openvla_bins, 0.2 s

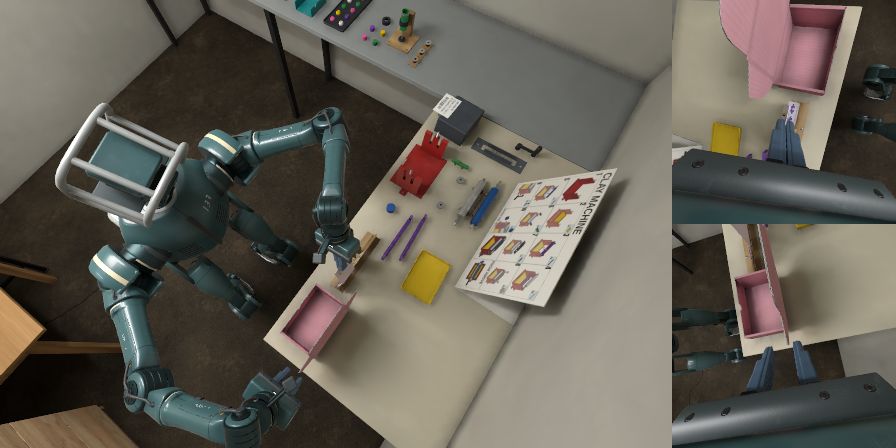R -105 363 831, 30 -5 95, 82 53 -23, 26. L 15 109 944, 11 67 74, -75 -42 50, 0. Base. Camera 1949, -6 -33 -94

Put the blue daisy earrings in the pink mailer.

128 128 128 128 128 128 61 102 156 127 112 149 123 1 128 128 128
